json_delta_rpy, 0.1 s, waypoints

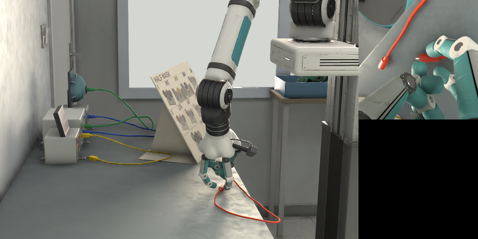R 388 379 31, -15 -31 -94, 98 -17 -10, 33, tips 0 32 91, 29 -10 146, 18 24 146, 8 -8 129, 18 4 106. Base. Camera 616 1827 515, -8 -97 -22, -100 8 1

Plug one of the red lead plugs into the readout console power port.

{"arm": {"position": {"x": -2.3, "y": -3.8, "z": -8.0}, "grip": 0.23, "thumb": {"thumb_x": 0.0, "thumb_y": -3.3, "thumb_z": 8.8}, "index": {"index_x": 0.1, "index_y": -0.1, "index_z": -0.1}, "middle": {"middle_x": -0.5, "middle_y": -0.1, "middle_z": 0.1}, "ring": {"ring_x": 4.6, "ring_y": -7.9, "ring_z": -10.0}, "little": {"little_x": 3.1, "little_y": 3.6, "little_z": -9.4}}, "base": {"forward": -0.2, "left": 0.0, "turn_left": 0.0}}
